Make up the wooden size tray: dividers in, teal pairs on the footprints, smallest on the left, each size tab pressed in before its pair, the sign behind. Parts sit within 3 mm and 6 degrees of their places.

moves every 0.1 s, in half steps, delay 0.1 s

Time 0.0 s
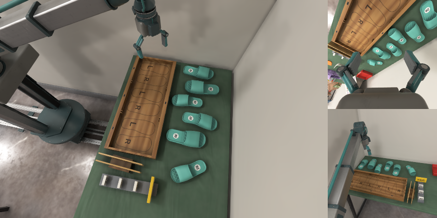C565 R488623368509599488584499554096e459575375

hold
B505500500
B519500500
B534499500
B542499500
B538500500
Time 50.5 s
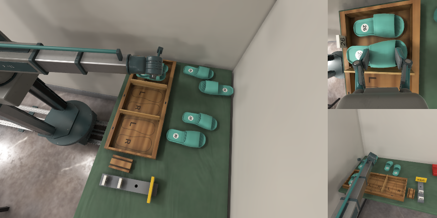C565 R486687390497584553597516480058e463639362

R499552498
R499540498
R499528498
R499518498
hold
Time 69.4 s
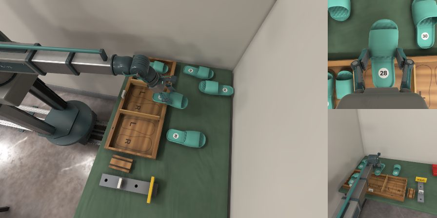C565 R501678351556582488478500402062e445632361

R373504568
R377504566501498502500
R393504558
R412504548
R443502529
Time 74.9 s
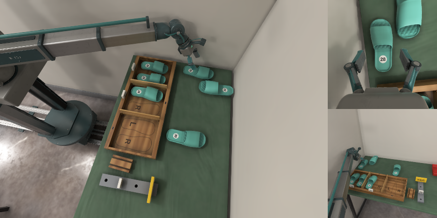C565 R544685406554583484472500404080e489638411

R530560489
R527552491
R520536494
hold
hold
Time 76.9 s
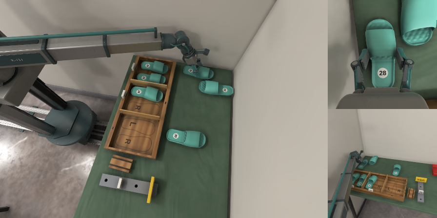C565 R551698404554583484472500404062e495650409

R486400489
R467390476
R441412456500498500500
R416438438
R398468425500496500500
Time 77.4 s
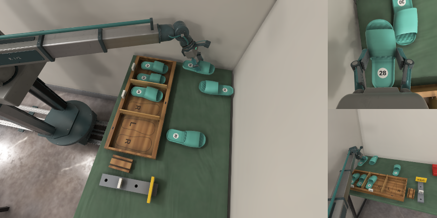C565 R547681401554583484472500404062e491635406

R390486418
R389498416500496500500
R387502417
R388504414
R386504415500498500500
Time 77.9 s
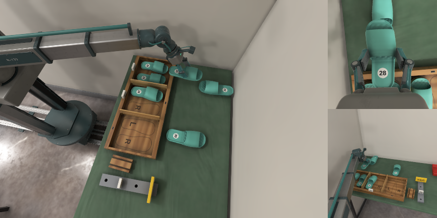C565 R526678385555582486475500403062e470632391

R386504415500496500500
R387504417
R386504415
R386504415500498500500
R386504415
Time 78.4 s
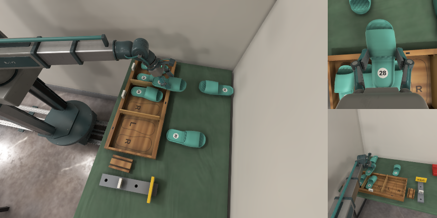C565 R503678369555582487477501403062e446632376

R387504417498496501500
R387502417
R391502419
R404502428500498500500
R423502443
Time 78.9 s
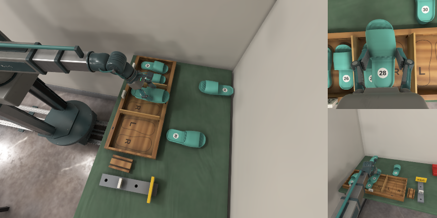C565 R480679352555582488479500402062e424633362

R452502464
hold
hold
hold
hold
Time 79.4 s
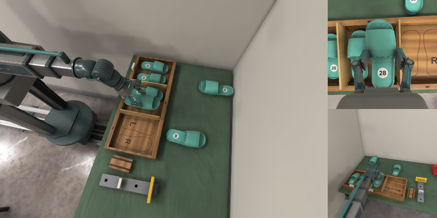C565 R470679344556582489480500402062e414633355

R499522498
R499542498
R498562496
R498564496
R496560497
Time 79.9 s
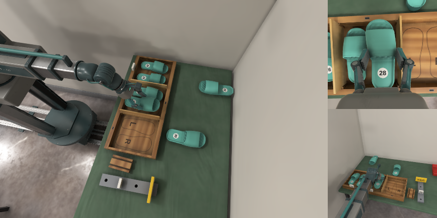C565 R470686344556582488479500402062e414638355

R498550496
R498540496
R499528498
R499518498
hold
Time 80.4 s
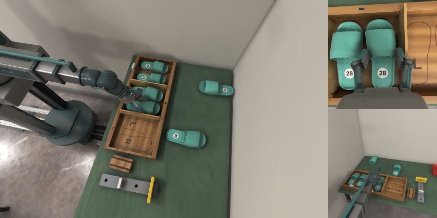C565 R470695343556582488479500402062e413646354

hold
hold
R500502500500500500510
R500502500500500500505
hold
hold
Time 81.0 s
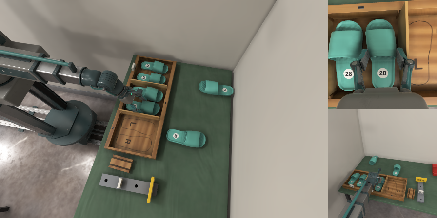C565 R470696344556582488480500402067e414647355

hold
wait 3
R499464503
R498430501501500502489
R492410475
R483418441
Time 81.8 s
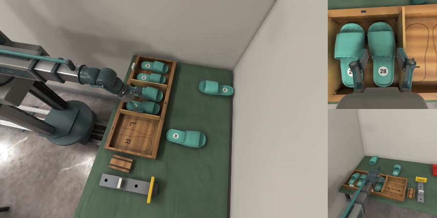C565 R470690344555583489480500402067e414644355

R473444404500498500500
R464470379
R459488366501498502500
R459500361
R458504359499498503500
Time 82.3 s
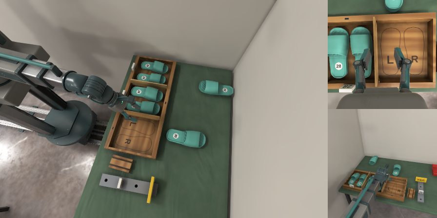C565 R463681321555583490481501402056e408634335

R458504359
R457504360499498503500
R459504359
R459506359
R459506359
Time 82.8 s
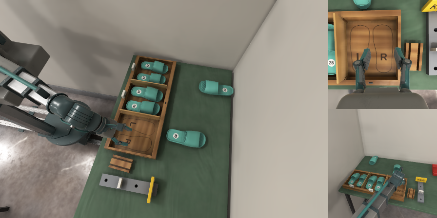C565 R455681295554584490482500402056e403634316

R457506360499498503500
R459504359
R459504359
R459504366
R463504382501500502500
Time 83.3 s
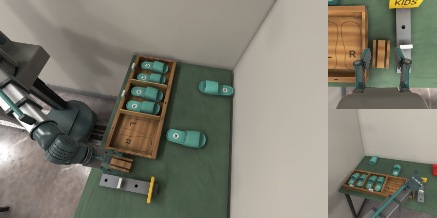C565 R447682267553584491483500401056e398635291

R471502405
R481502438
R492500468498500501500
R496500488
hold
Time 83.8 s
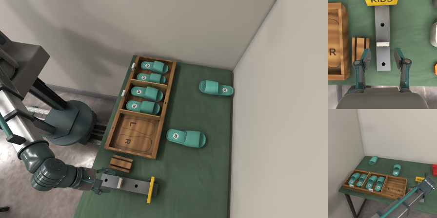C565 R442683252552585492483500401056e395635275

hold
R511526499
R521550498
R529568496
R531568495
R529562496
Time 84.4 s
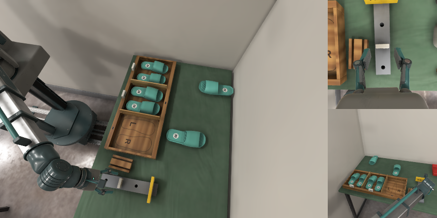C565 R445690252552585491483500401056e398642274

R525552496
R519536497
hold
hold
R500502500500500500460
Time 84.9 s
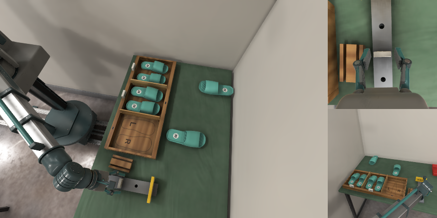C565 R449698251552585491483500401056e402648273

R500500500500500500460
R500500500500500500460
R500500500500500500460
R500500500500500500461
hold
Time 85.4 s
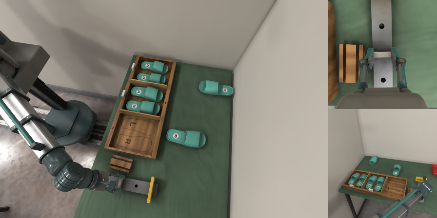C565 R449698251552585491483500401039e401649273

hold
hold
R500464500
R498430505
R493404526
R486402555
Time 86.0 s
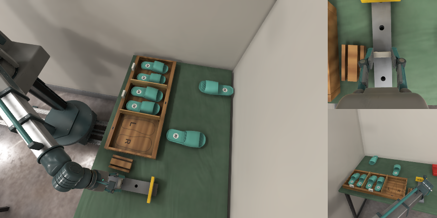C565 R449694251552585491483500401039e401645273

R477426591
R470454617500502500500
R467478632
R466494639
R465500640502502499500
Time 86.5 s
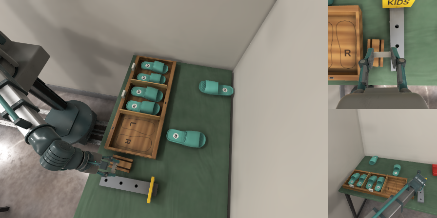C565 R444680271552585490482499402039e395633295

R463502641502502499500
R463502641
R465502640500502500500
R467510632500502500500
R470520619
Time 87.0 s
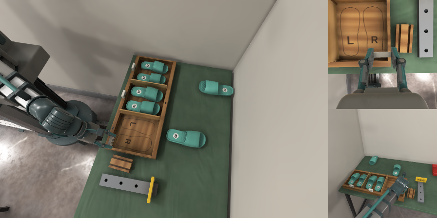C565 R438681296552585490481500402039e387634315

R476536589
R485544557
R492538529
hold
hold
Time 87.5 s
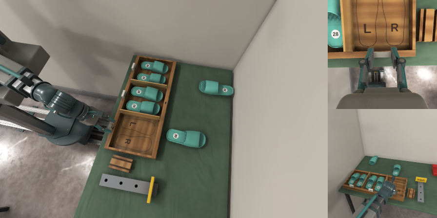C565 R434687313552584489480500402039e382639331

hold
hold
R500508500502502499500
R500516500
R500518500
R500518500
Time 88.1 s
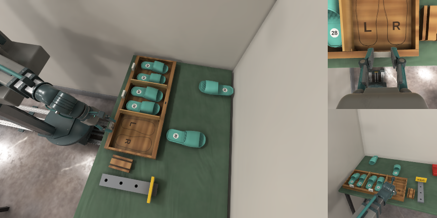C565 R434689314552585490480501402039e382640331

R500516500
R500516500
R500512500
hold
hold
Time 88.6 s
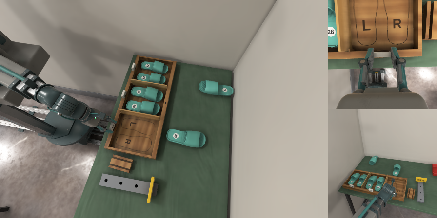C565 R434692314552585490480501402039e382643331

hold
R500508500
R502516499
R503520501
R504524500
hold
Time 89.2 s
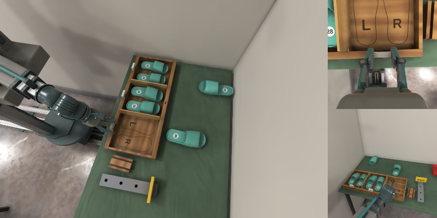C565 R434693314553584490480501402039e381644331

hold
R502514499
R502506499
R500500500
R500498500
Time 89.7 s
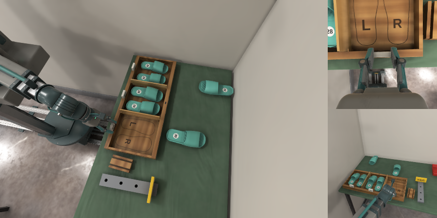C565 R434693314553584489480500402039e381644331

R500496500
hold
hold
R500496500501500502515
hold
hold
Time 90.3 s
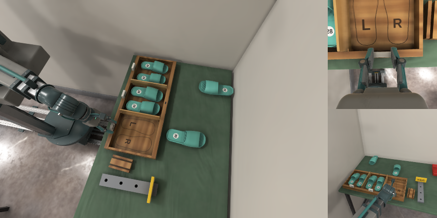C565 R434693314553584490480501402039e381643331

hold
hold
hold
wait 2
R503466501
R512436505500496500531
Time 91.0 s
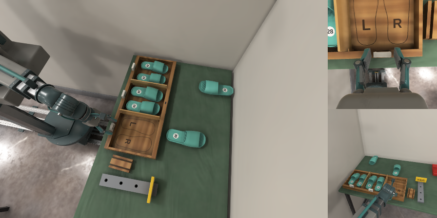C565 R434692314552585490480501402054e382643331

R543424523497482499500
R580440542496466500500
R610464556496452500500
R625482563496446500500
R629494566496444500500
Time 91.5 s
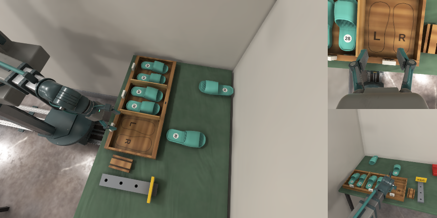C565 R446681320553585498498499400081e395633332

R630500568496444500500
R630504568495444498500
R631504570495444498500
R630504568495444498500
R628504569496444497500
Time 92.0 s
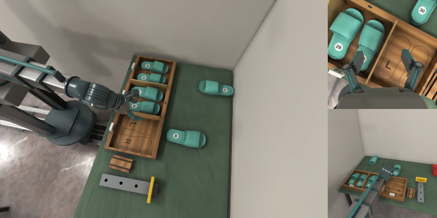C565 R472681334551585515536495407085e422633334

R628504569496444497500
R628504569496444497500
R630502568495444496500
R630502568495444496500
R629502566497444495500
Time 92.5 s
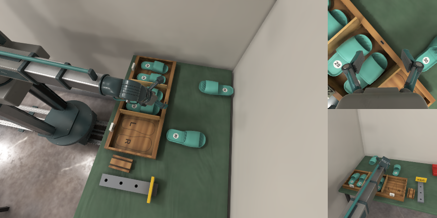C565 R495682346544585529565492425085e446634336

R630504568498444496500
R629504566497444495500
R630504568497444495500
R627502567497444495500
R624502564500446496500
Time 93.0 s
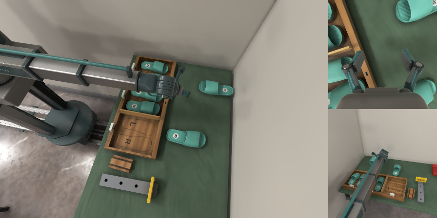C565 R521682359533585542589488456085e478635340

R608502557500454496500
R588502544500462496500
R556500530
R528500515499488498500
hold
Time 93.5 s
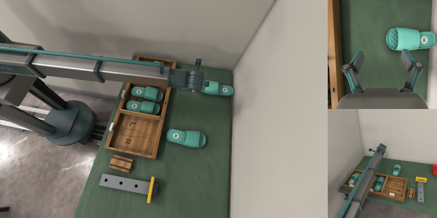C565 R542683370520584550598485486085e506635346

hold
hold
R526500498501500497500
R553500497500502496500
R581500496501504493500
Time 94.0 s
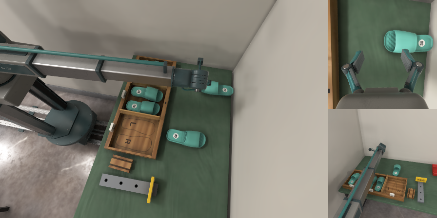C565 R544683370521584550598484487085e507635346

R595500496501504493500
R588500495501504493500
R570500495
R544500498
hold
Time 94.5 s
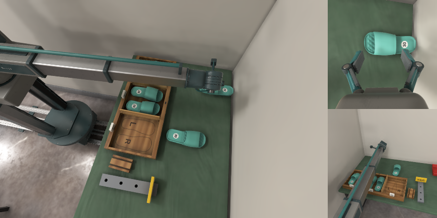C565 R561683369525583550597480484085e521636345

hold
hold
hold
R506520512
R513540525
R518556534
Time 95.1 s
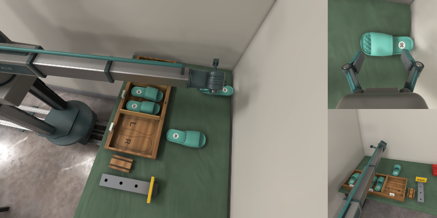C565 R563685371526583550597480484085e524638346

R518560534
R514556531
R513548525499502498500
R509534518
R505520509
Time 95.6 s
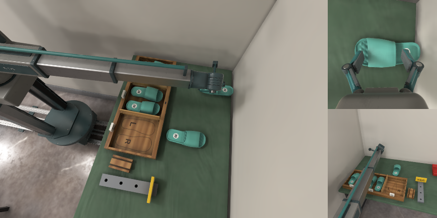C565 R566695376526583549596479484085e526646350

hold
R500502500500500500460
R500500500500500500460
R500500500500500500460
hold
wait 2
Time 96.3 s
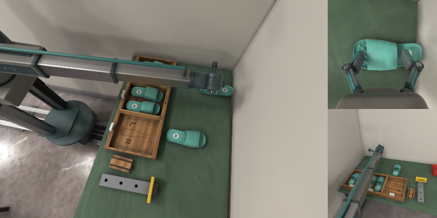C565 R566696377526583549596479483085e526648352

R500500500500500500460
R500500500500500500460
R500500500500500500490
R500500500500500500490
R500500500500500500490
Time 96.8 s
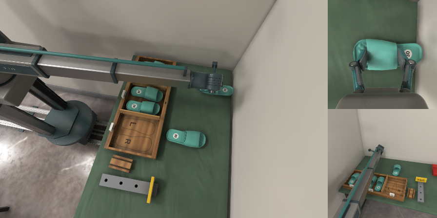C565 R566696377527583549596479483067e526648352

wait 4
R500464500
R497428499500502500500
R483396489500516500500
R463392476500536500500
R437412456500564500500
R412442440502588499500
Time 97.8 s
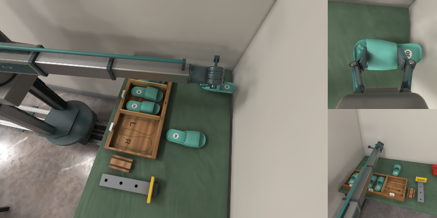C565 R563682375531583546594479473067e518633352

R397470427502604499500
R388488423499612498500
R387498421499614498500
R385500422499616498500
R385502422500616500500
